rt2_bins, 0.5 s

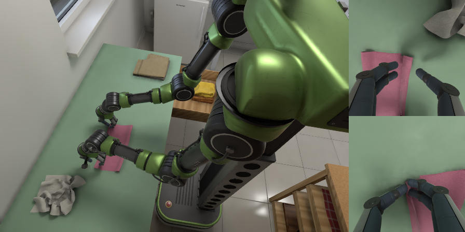R 575 -123 158, -6 1 -100, -100 1 6, 0, tips 0 -7 141, 12 10 144, -12 9 144. L 564 113 193, -5 0 -100, 100 3 -5, 36, tips 0 27 145, 12 -26 147, -12 -26 147. Base. Camera 214 471 1190, 0 -58 -82, -99 -14 9

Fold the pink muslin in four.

0 132 128 128 128 128 128 255 128 131 127 128 126 127 128 126 127 128 128 128 128 128 128 182 128 128 128 128 128 128 128 128 128 128 128 128
